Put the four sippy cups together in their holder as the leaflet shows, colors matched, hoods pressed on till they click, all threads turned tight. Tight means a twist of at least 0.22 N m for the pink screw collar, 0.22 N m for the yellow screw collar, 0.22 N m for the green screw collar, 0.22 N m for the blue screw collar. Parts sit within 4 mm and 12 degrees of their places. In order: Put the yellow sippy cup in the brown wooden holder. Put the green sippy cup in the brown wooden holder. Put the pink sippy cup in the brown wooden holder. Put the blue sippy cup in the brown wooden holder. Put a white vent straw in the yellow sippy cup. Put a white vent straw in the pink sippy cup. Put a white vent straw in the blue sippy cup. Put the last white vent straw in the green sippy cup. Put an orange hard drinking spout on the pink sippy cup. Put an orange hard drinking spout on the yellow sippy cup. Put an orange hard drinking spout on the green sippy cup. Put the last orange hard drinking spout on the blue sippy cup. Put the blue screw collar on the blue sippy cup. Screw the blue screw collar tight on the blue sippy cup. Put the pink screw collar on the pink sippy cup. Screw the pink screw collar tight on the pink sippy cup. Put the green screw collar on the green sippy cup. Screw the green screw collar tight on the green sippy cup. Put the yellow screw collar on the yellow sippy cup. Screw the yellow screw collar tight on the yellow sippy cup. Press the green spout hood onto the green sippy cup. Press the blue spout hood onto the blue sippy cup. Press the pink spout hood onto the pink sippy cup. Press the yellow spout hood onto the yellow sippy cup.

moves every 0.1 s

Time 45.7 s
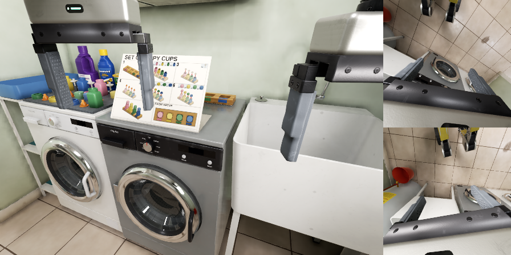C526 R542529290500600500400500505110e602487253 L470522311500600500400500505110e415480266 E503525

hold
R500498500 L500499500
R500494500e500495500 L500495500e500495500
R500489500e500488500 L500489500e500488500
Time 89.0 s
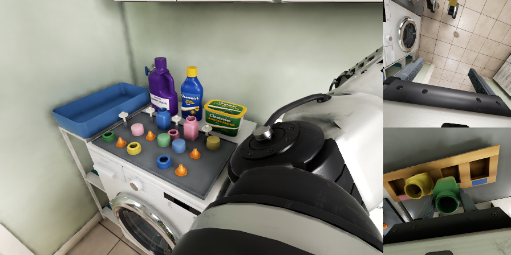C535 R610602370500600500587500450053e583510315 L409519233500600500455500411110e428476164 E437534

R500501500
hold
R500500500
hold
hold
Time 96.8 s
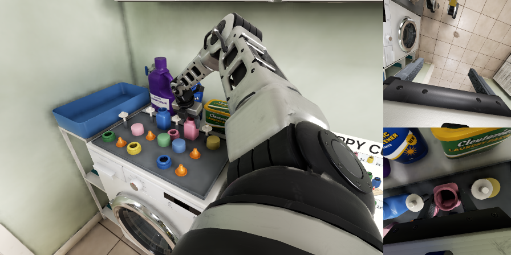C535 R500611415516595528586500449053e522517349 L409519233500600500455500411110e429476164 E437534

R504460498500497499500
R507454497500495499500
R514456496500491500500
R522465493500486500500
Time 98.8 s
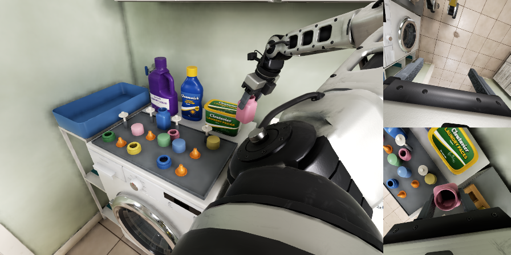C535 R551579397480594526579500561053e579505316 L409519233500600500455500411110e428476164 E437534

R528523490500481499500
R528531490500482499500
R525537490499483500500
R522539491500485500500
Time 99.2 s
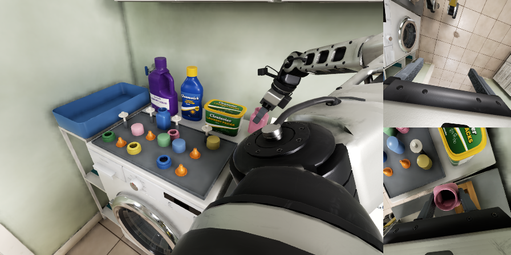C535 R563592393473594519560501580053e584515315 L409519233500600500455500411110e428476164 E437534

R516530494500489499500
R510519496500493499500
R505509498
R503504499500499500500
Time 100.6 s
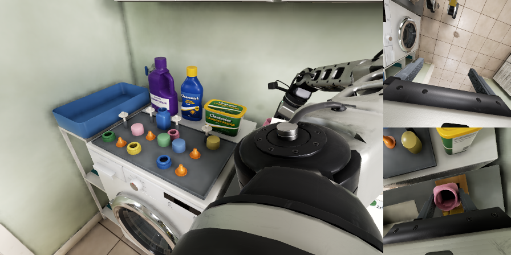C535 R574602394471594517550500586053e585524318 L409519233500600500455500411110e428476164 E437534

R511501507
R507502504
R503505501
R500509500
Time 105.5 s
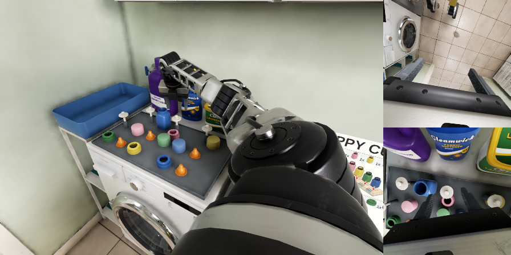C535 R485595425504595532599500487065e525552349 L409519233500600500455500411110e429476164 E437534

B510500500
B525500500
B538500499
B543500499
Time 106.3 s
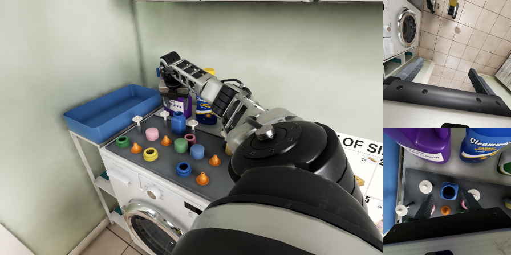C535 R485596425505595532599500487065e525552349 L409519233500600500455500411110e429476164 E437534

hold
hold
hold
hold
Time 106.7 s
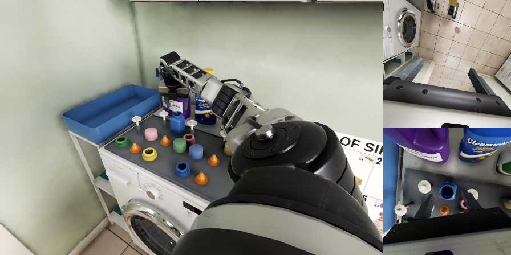C535 R485595425504595532599500487065e525552349 L409519233500600500455500411110e429476164 E437534

hold
hold
hold
hold
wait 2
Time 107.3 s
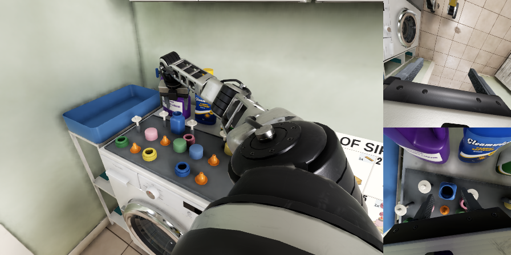C535 R485595425504595532599500487065e525552349 L409519233500600500455500411110e428476164 E437534

R500500500502505500500
R500500501503510499500
R500499501505513499500
R499499501506515499500
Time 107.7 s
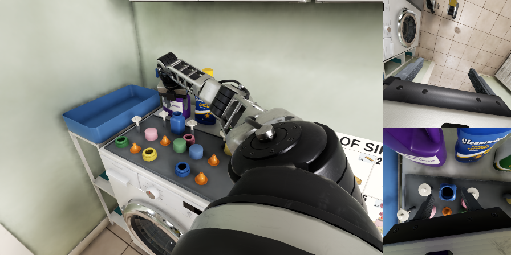C535 R485595425508594534597500477065e524552349 L409519233500600500455500411110e428476164 E437534

R499500501505516498500
R499500501505516498500
R500499501504513498500
R500499500503509498500
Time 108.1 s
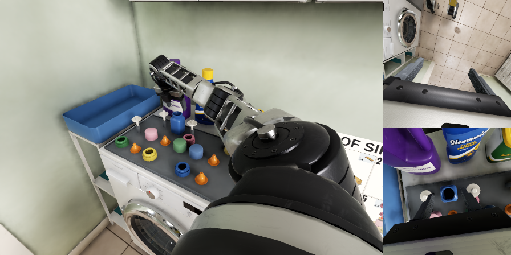C535 R485595425520590539589500454065e520553349 L409519233500600500455500411110e429476164 E437534

R500500500
R500501500501502499500
hold
hold
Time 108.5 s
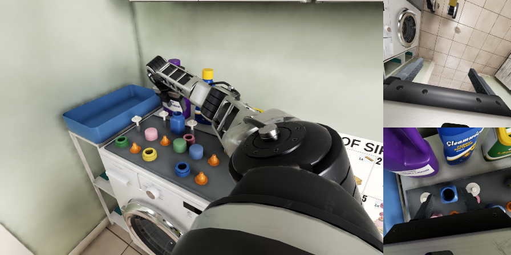C535 R485595426523589540586500450065e518553349 L409519233500600500455500411110e428476164 E437534

hold
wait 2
R500510500
R500520500
R499528500
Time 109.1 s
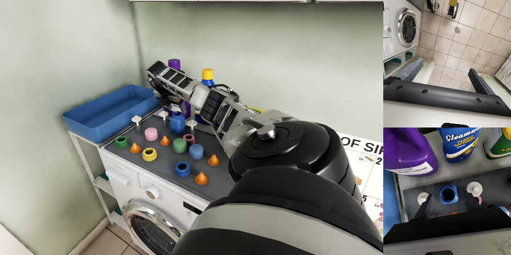C535 R485601426523589539586500450065e518555348 L409519233500600500455500411110e428476164 E437534

R500530500500500501500
R500527500
R500521500
R500512500
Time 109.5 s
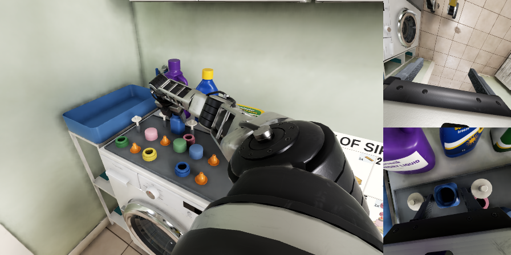C535 R485611426522589539586501450065e517558347 L409519233500600500455500411110e428476164 E437534

R500504499
hold
hold
R500500501500500500475
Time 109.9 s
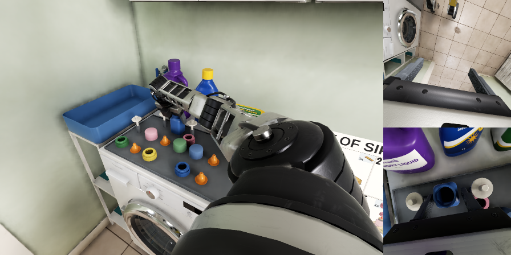C535 R485611425522589540587501450065e517559347 L409519233500600500455500411110e428476164 E437534

hold
hold
hold
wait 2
R501487500
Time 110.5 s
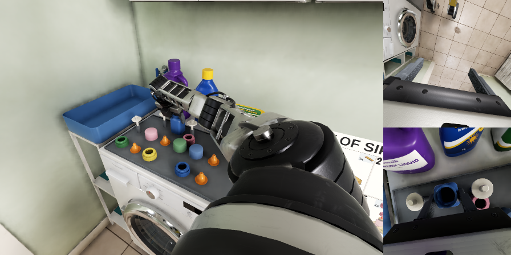C535 R485611425522589539587500450053e517559347 L409519233500600500455500411110e428476164 E437534

R502473500500500499500
R506461499
R512456496
R524458492
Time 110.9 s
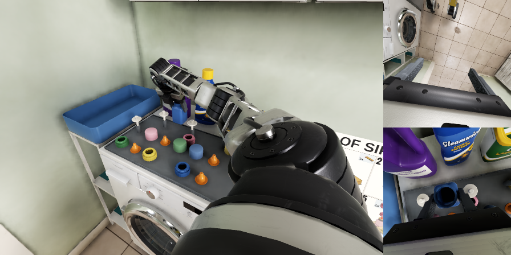C535 R488594424523589540587500450053e522554349 L409519233500600500455500411110e429476164 E437534

R535464488
R544471485
R547477484
R548481483
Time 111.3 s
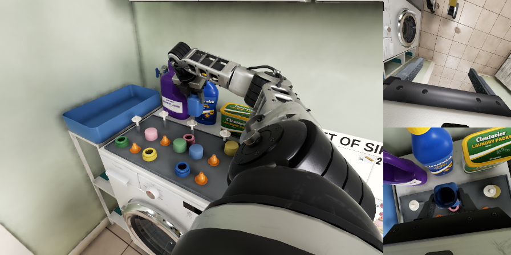C535 R507583418523589540587500450053e544544348 L409519233500600500455500411110e428476164 E437534

R547484483
R547487482
R550489481
R552492481
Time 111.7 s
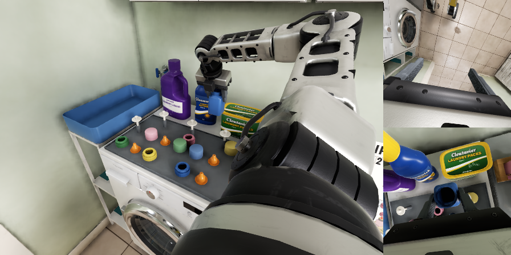C535 R528577411523589540587500450053e561516338 L409519233500600500455500411110e429476165 E437534

R553495482
R552498482
R552499482
R552500481e521487470
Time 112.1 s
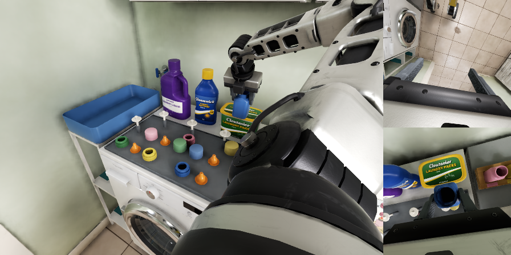C535 R550577403523589540587500450053e571503325 L409519233500600500455500411110e428476164 E437534

R552500482
R551500482
R551500482
R551501482
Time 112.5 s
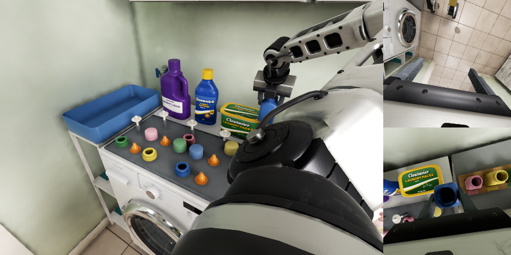C535 R569577396523589540587500450053e579499312 L409519233500600500455500411110e428476164 E437534

R552501482
R552502482e517506473
R551503482e517510474
R551504482
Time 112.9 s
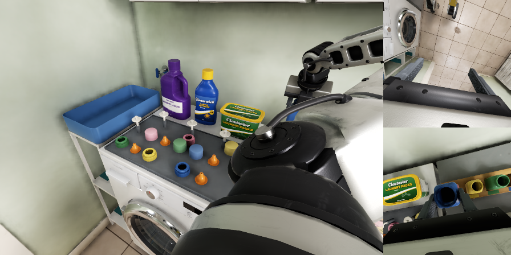C535 R594578387523589540587500450053e586501300 L409519233500600500455500411110e428476164 E437534

R551504482
R551504482e501496489
R551504482e492485499
R552503482e494490502
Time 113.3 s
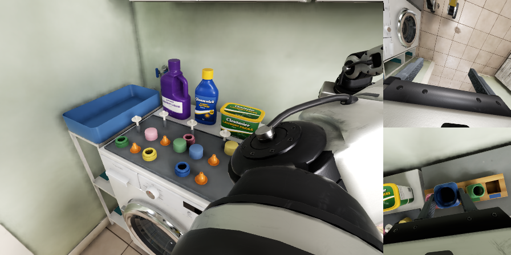C535 R617580380523589539587500450053e587500295 L409519233500600500455500411110e429476164 E437534

R552503482e502503499
R552504482e508513496
R551506482e512522494
R550511482
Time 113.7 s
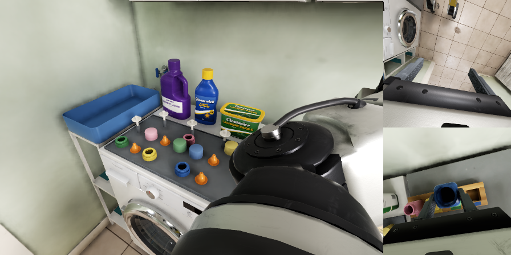C535 R636582373523589540587500450053e590506293 L409519233500600500455500411110e428476164 E437534

R547518483
R538529487
R526538491
R514535495
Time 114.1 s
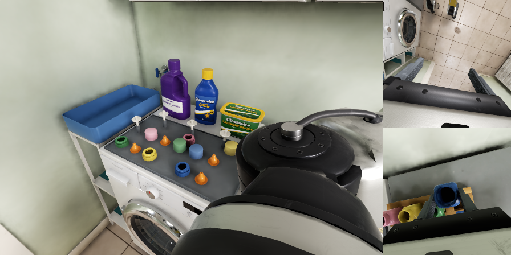C535 R653596366522589539587500450053e595522293 L409519233500600500455500411110e428476164 E437534

R507524498
R503513499
R501506500
R500502500
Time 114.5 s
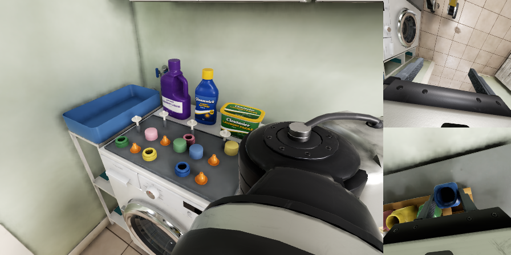C535 R655601366523589539587500450053e595528295 L409519233500600500455500411110e428476164 E437534

hold
hold
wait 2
R500500493
R500501484
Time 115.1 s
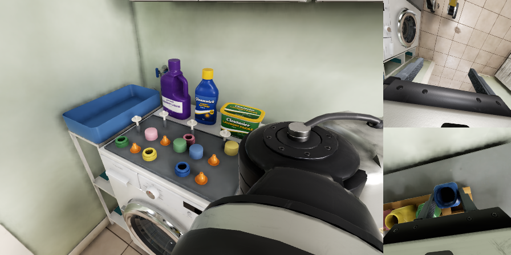C535 R655601364523589539587500450053e596528294 L409519233500600500455500411110e429476164 E437534

R499501478e502486485
R498502478e499479493
R499502480e497478499
R500501484e497484501
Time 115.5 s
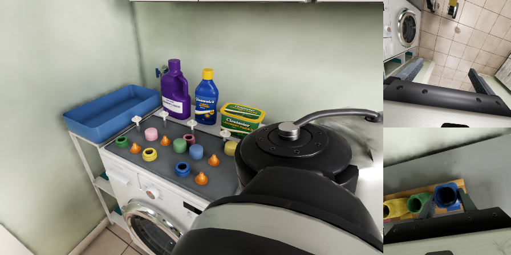C535 R654602355523589539587500450053e595520290 L409519233500600500455500411110e429476164 E437534

R501502491e498493501
R501505497
R500509500
R500511500
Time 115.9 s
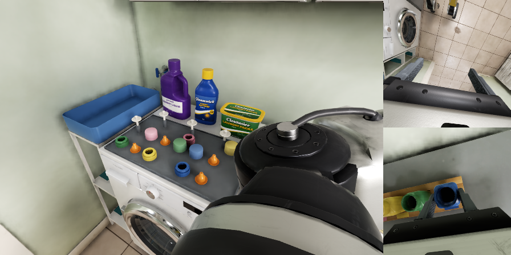C535 R654604354523589539587500450053e595519290 L409519233500600500455500411110e429476164 E437534

R500512500
R500512500
R500512500
R500510500
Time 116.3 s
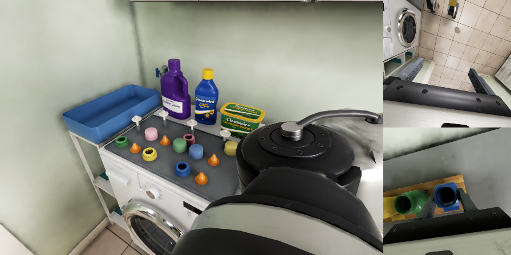C535 R654609354523589539587500450053e596523291 L409519233500600500455500411110e428476164 E437534

R500506500
hold
hold
R500500500500500500512
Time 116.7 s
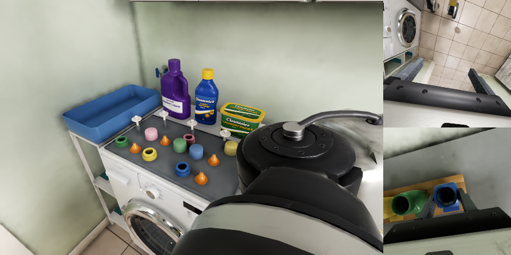C535 R654610354523589539587500450054e596524291 L409519233500600500455500411110e429476164 E437534

hold
hold
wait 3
R500488500
R500476500
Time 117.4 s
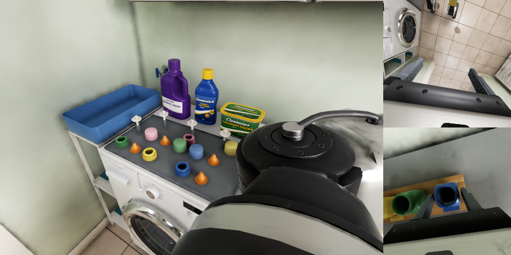C535 R654609354523589539587500450065e596523291 L409519233500600500455500411110e428476164 E437534

R497467501
R490466504499500501500e491468503
R474476510497498502500
R457489516496497502497
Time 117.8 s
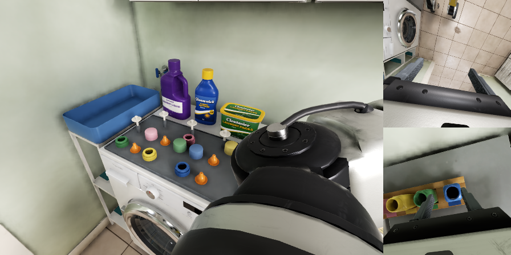C535 R651596355522590538587500450065e592510292 L409519233500600500455500411110e428476165 E437534

R448498519495497503500
R446501520495497503495
R446503520495496503500
R447503520494496503494
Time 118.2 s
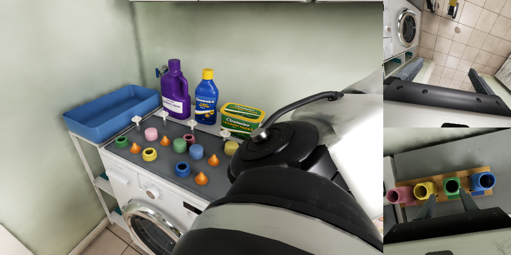C535 R626596364517593532589499455057e584499302 L409519233500600500455500411110e429476164 E437534

R447502520494496503500
R446502519495497503495
R446502519495497503500
R447502519494496503494
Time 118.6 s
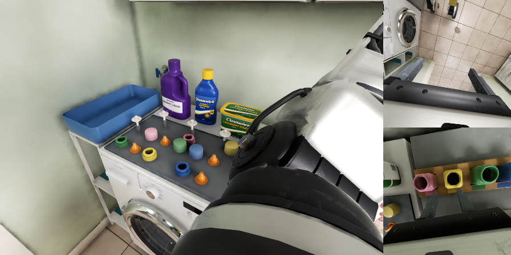C535 R603596372512596525591499459046e573493314 L409519233500600500455500411110e429476165 E437534

R447502519494496503500
R447502519495497503495
R446502519495497503500
R446502519494497503497
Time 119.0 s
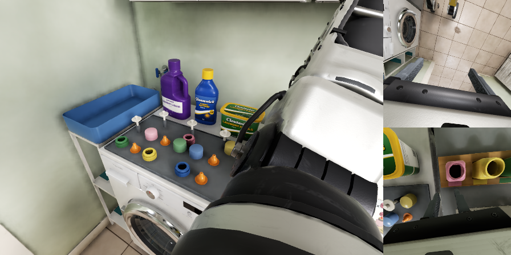C535 R583597379508598518593499463035e562491324 L409519233500600500455500411110e429476164 E437534

R447502520494496503500
R447502520495496502500
R447501519495497502500
R447501519494497502500
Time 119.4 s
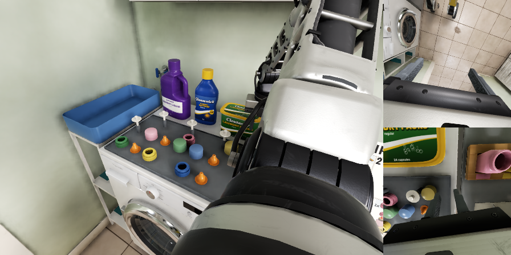C535 R557598389504600509595499469032e551493332 L409519233500600500455500411110e429476164 E437534

R448501519494497502500
R451502518495497502497
R463501513497497502497
R476500508498498502500
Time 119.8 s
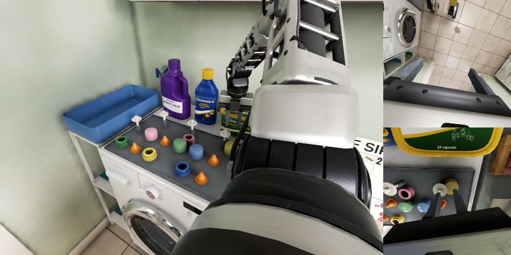C535 R539599395501600502596499473029e544499339 L409519233500600500455500411110e429476164 E437534

R487500505499499501500
R494500503
hold
hold
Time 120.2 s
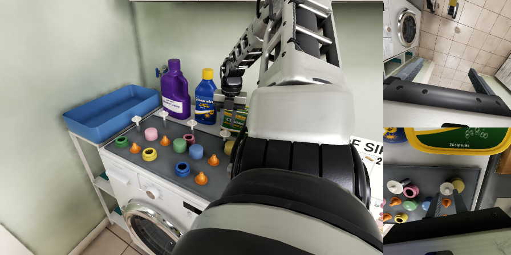C535 R534599397500600500597500474029e543500340 L409519233500600500455500411110e429476164 E437534

R500500500
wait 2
R500508498
R499516497500500501500
R499521498
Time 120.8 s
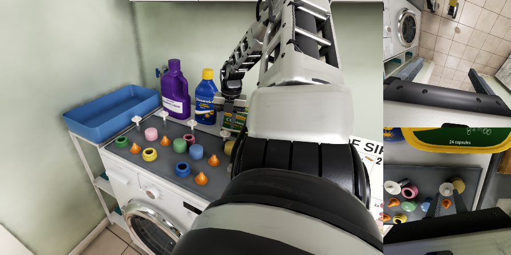C535 R534602397500600500597500474029e543502341 L409519233500600500455500411110e429476165 E437534

R500520500
R501513500
hold
hold
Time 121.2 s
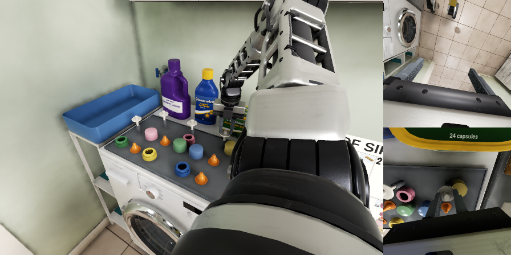C535 R534608396499600500597501474029e543505343 L409519233500600500455500411110e428476164 E437534

hold
R500500500500500500480
hold
hold
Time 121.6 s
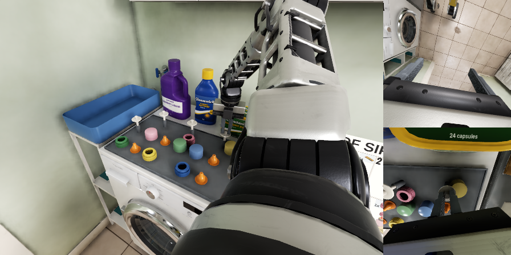C535 R534608396499600500597501474013e543505342 L409519233500600500455500411110e428476164 E437534

hold
hold
R500500500500500500496
R500500500500500500504
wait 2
R500489500
R500476499500500499500
R502467499
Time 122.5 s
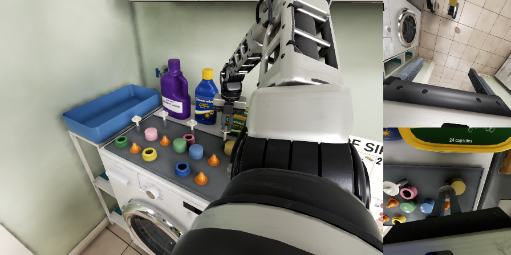C535 R534601396500600500597500474013e543502341 L409519233500600500455500411110e428476164 E437534

R506466498
R521470495
R536476491
R546483488
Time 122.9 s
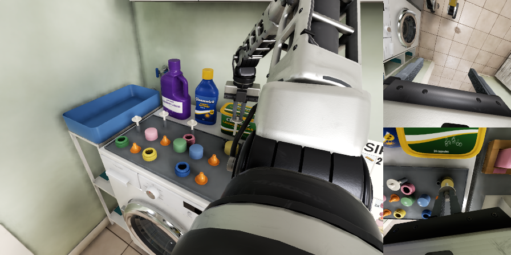C535 R542590394500600500596500474013e547494335 L409519233500600500455500411110e429476164 E437534

R550487487
R551488487
R552488488
R552488488
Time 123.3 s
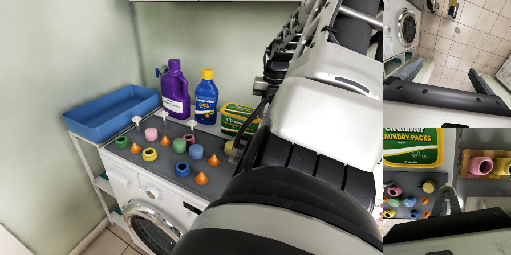C535 R564584389500600500597500474013e556491328 L409519233500600500455500411110e428476164 E437534

R551490487
R552490487
R552491487
R552493487
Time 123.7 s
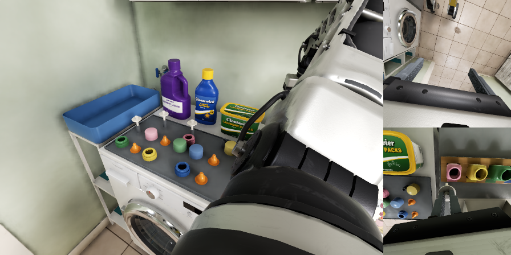C535 R589580382500600500597500474013e565492323 L409519233500600500455500411110e428476164 E437534

R552496487
R552498487
R549499488
R537500491
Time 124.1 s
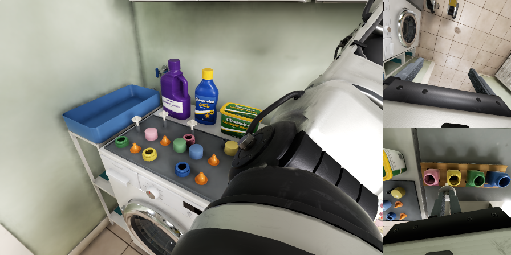C535 R610579377500600500596500474013e573499320 L409519233500600500455500411110e428476164 E437534

R524501494
R513500497
R505500499
R502500500
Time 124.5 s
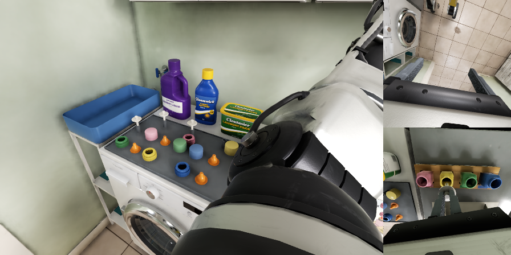C535 R615579376500600500597500474013e575503320 L409519233500600500455500411110e428476164 E437534

hold
hold
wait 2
R498509501
R498519501
